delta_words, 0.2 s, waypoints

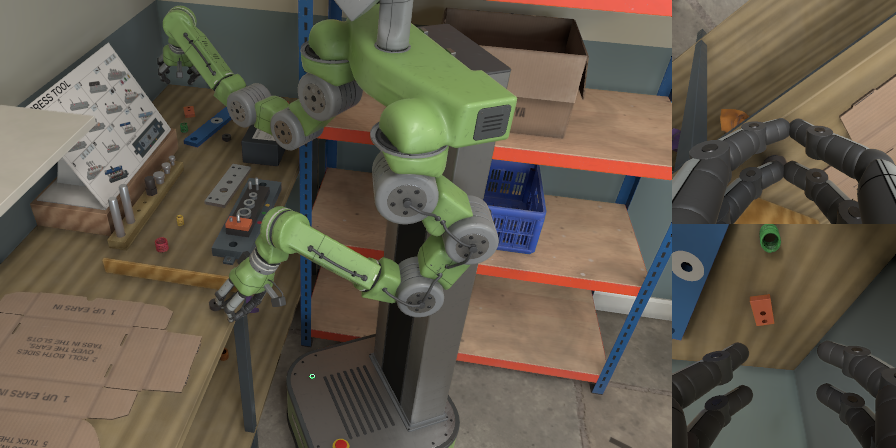R -463 811 1766, -22 84 50, -96 -11 -24, 50, tips 19 -33 146, 18 33 147, -18 34 146, -18 -34 147. L -196 949 911, -48 88 0, -63 -34 -70, 0, tips 18 10 146, 18 -3 146, -18 -6 146, -18 7 146. Base. Camera 985, 2 62 79, 100 -3 0

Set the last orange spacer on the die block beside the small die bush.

R left 7 up 8 away 55 tipaway 5 ccw 1 tipright 2 close 1t500500500i500500500m500500500r500500500 L right 0t500498500i500504499m500504498r500497499 B500500500
